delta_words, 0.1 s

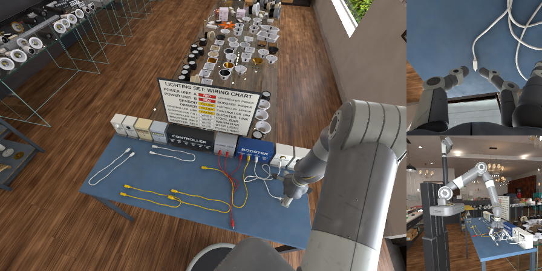R 405 909 288, 2 100 -5, 49 3 87, 22, tips 0 -24 175, 30 125 157, 0 21 178, -30 125 157. Base. Head 48 54. Camera 968, 0 81 59, 100 0 0

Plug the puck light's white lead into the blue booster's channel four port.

R left 4 down 15 away 2 tipaway 0 open 1t500500500i500500499m500500500r500501500
